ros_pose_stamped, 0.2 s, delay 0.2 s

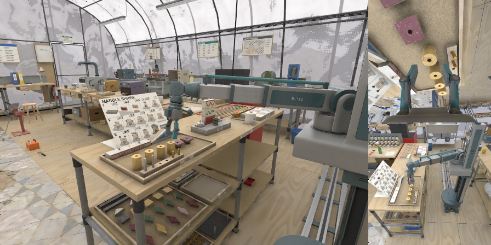R 648 432 971, 5 20 -98, -97 24 0, 56. Base. Camera -16 1086 1294, 64 -72 -27, -75 -66 0
pose: {position: {x: 0.6475, y: 0.4317, z: 0.9710}, orientation: {x: -0.612, y: 0.784, z: 0.063, w: 0.080}}
gripper: {position: 0.0558}
base: {forward: 0.0000, left: 0.0000, turn_left: 0.000}

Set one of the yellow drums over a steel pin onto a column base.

pose: {position: {x: 0.6483, y: 0.4321, z: 0.9554}, orientation: {x: -0.613, y: 0.784, z: 0.063, w: 0.080}}
